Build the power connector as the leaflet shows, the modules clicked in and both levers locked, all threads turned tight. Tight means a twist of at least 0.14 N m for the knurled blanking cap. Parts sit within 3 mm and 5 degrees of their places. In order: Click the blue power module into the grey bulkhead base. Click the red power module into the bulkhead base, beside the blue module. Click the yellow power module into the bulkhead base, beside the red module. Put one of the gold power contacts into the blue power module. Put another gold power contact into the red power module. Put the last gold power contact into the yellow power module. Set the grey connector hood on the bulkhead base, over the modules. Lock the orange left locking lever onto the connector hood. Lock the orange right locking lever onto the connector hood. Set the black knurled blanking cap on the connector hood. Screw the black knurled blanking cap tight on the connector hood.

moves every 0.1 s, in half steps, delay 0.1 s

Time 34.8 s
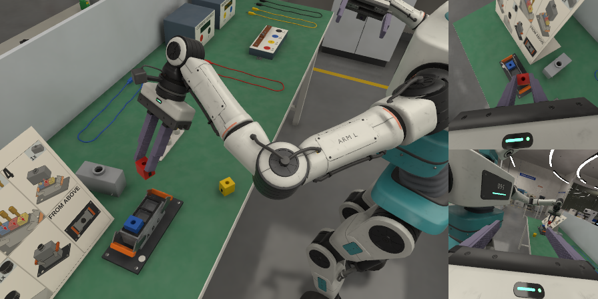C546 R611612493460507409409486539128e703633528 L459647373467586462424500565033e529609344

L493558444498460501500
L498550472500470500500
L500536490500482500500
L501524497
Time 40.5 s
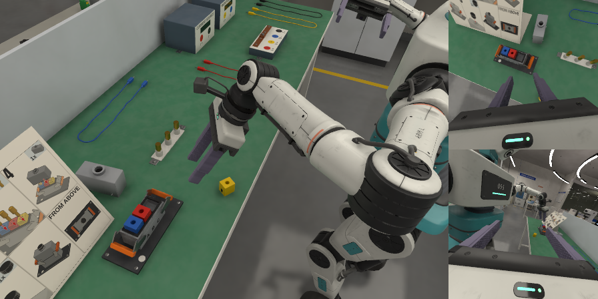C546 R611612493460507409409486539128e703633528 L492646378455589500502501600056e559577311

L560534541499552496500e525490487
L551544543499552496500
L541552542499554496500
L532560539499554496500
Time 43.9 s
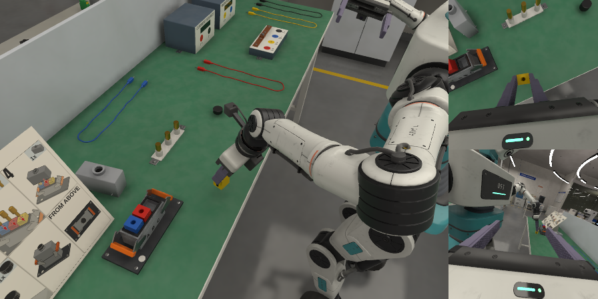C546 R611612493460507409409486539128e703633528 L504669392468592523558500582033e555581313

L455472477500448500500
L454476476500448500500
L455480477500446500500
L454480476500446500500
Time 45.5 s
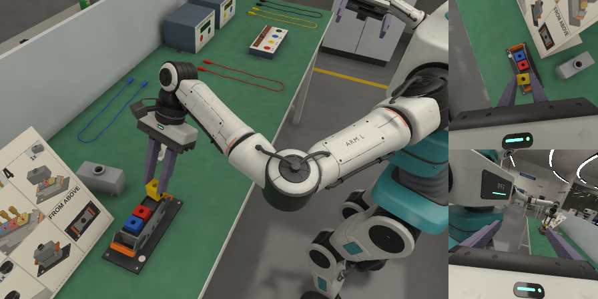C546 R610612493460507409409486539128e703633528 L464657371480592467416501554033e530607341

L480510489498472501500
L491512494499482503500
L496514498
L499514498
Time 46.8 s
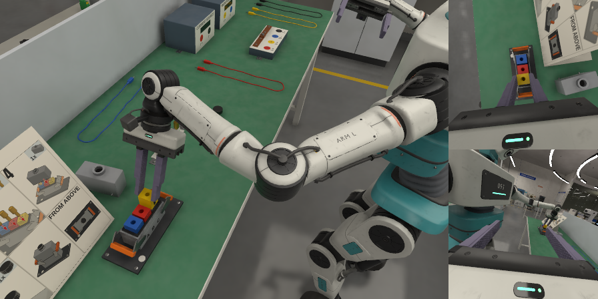C546 R611612493460507409409486539128e703633528 L461664370484592464409500541033e528610345

L500524500
L501530497
L498538497
L498534497
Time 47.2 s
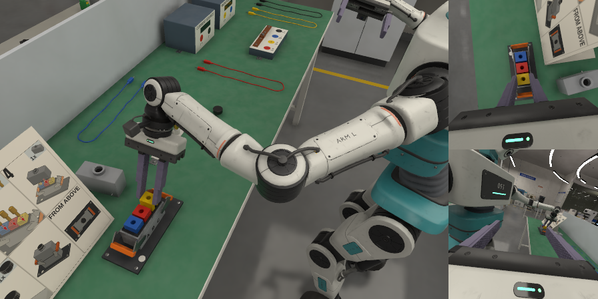C546 R611612494460507409409486539128e703633528 L462669371484592464409500541033e529611345

L498538497
L498544497
L498542497
hold
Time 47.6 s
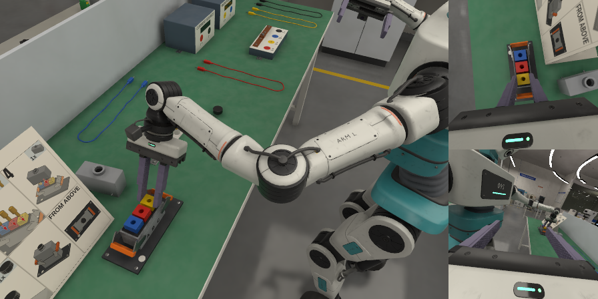C546 R611612494460507409409486539128e703633528 L462670371483591463409499540033e529612346

L499516496
L499498496
L499494496
hold
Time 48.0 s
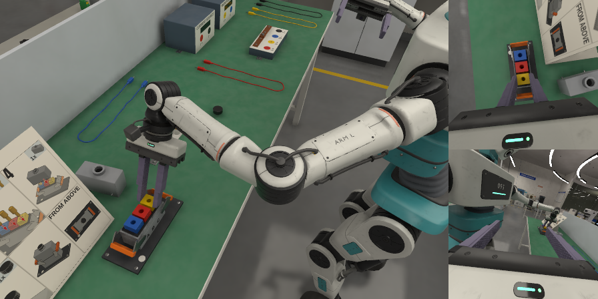C546 R610612493460507409409487539128e703633528 L461670371484592464409500541033e529612345

hold
hold
L500500500500500500500
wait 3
L502500499500500500515
hold
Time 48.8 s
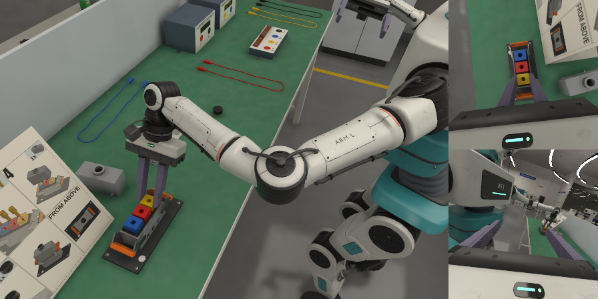C546 R610612493460507409409486539128e703633528 L461670371484592464409500541033e529612345

hold
hold
hold
hold
L498498501
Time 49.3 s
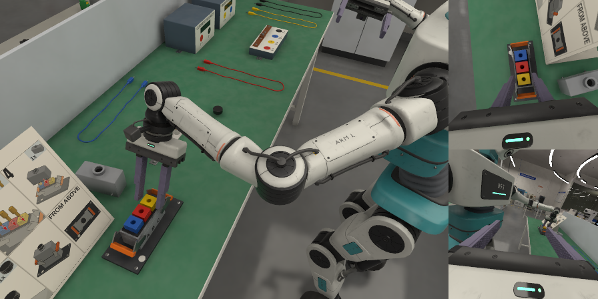C546 R611612493460507409409486539128e703633528 L462670371484592464409500541048e529612345

L498478501500504500500
L497454507498510501492
L496454539497526502500
L493472578496544501500
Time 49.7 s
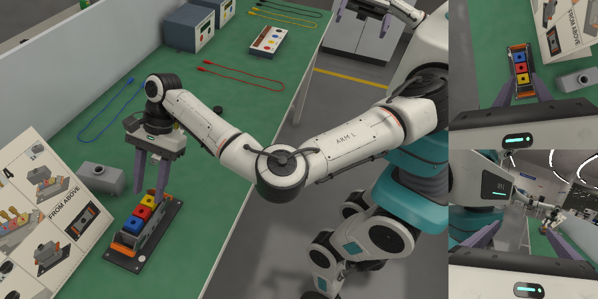C546 R611612493460507409409486539128e703633528 L461663374479591465413499550042e528610346

L493490599496552501500
L492498605497552502500
L493504607498552504500
L493510607498554504500
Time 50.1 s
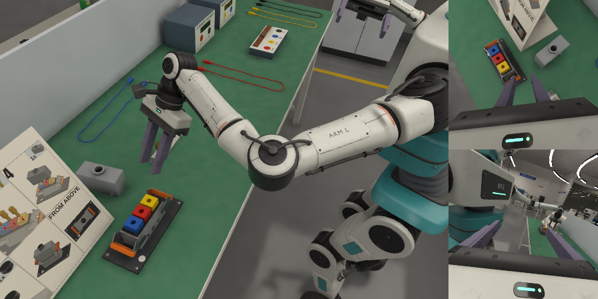C546 R611612493460507409409486539128e703633528 L460662397465590473440500580040e526612354

L493514607499554506500
L492518605499552506500
L496524593499548503500
L496530575499540503500
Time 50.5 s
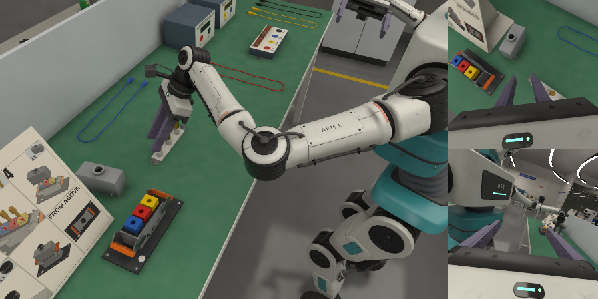C546 R611612493460507409409486539128e703633528 L458666420455589488476501597040e524615362

L498530550501530504500
L499524527502520503500
L500514510
L501506502500502500500
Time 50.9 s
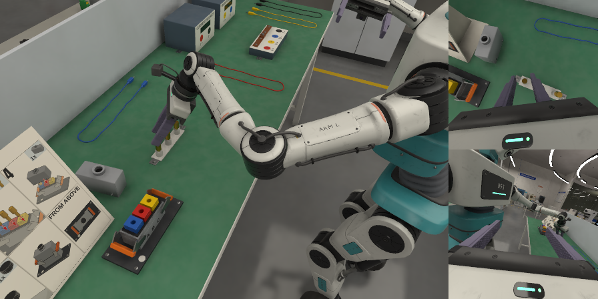C546 R611612493460507409409486539128e703633528 L458671427452588496491500600040e525617364

hold
hold
L502510499
L502522499
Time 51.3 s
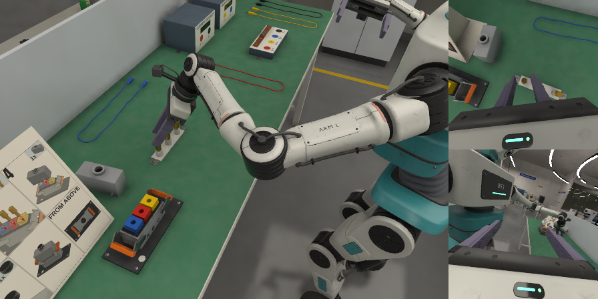C546 R611612493460507409409486539128e703633528 L458672427452588496492500600040e525618363

L503528501
L503530501
L502524499
L500516500
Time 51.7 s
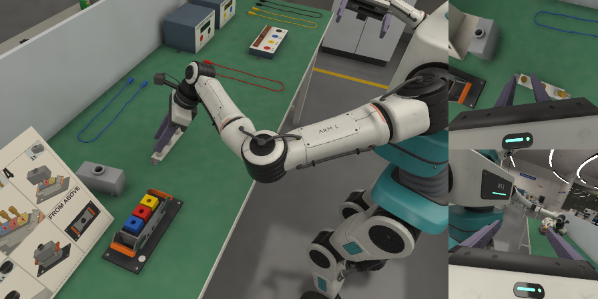C546 R611612493460507409409486539128e703633528 L459678427452588496492500600040e526620363

hold
hold
L500500500
hold
L500500500500500500468
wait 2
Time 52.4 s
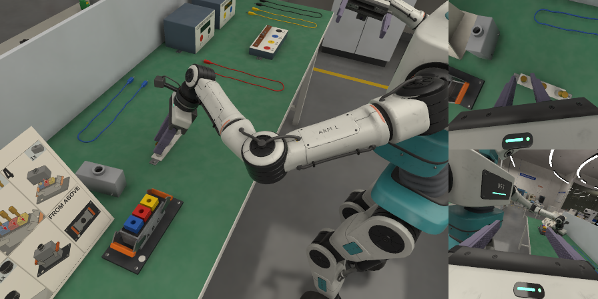C546 R611612493460507409409486539128e703633528 L459679427452588496492500600040e526620363

hold
hold
hold
L500496500
L500476500
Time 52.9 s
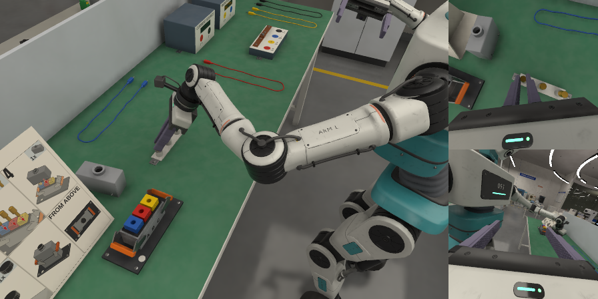C546 R610612493460507409409486539128e703633528 L459679427452588496492500600016e526620363

L499450496500496500500
L499432481500490500500
L497426463500484500500
L494438438500480500500
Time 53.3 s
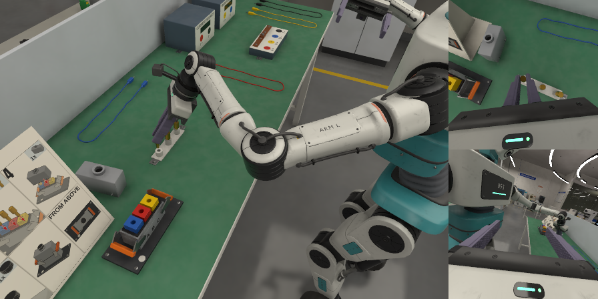C546 R611612493460507409409486539128e703633528 L458665423452588492485500599016e525615362

L495456419500476500500
L494468407500474500500
L495474404500474500500
L495478404500476500500
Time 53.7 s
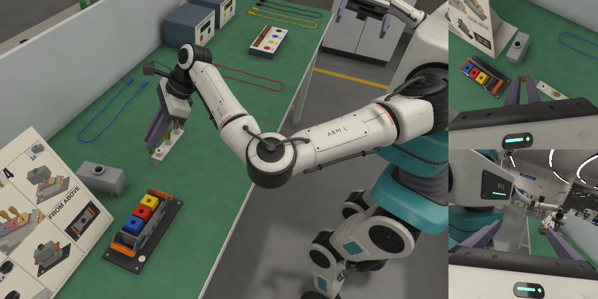C546 R610612493460507409409486539128e703633528 L457657403454588484466500594016e526611351

L495482404499476498500
L495486404499476498500
L494488402500476500500
L495490401500476500500
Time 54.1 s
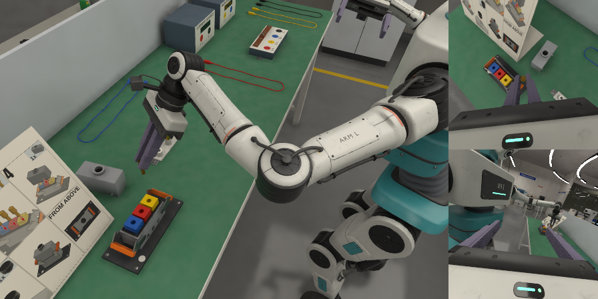C546 R610612493460507409409486539128e703633528 L456653382459588476450500586016e530606340

L497492403498476501500
L496496409498476501500
L496502416500478500500
L496510435500482500500
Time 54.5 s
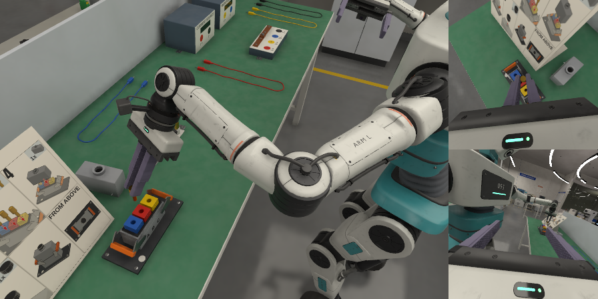C546 R611612493460507409409486539128e703633528 L455653361463588469435500576016e534602332

L498514455500488500500
L500516478
L501514494500498500500
L500512500
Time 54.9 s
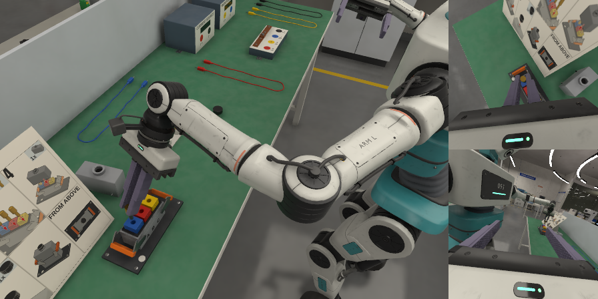C546 R611612493460507409409486539128e703633528 L454656355465588467431500572016e536602330

hold
hold
L501500502
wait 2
L500510500
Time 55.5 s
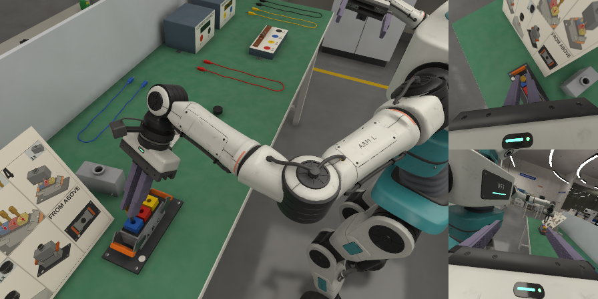C546 R611612493460507409409486539128e703633528 L454657355465588467431500572016e536602330

L500520500
L500524500
L500524500
L502524499
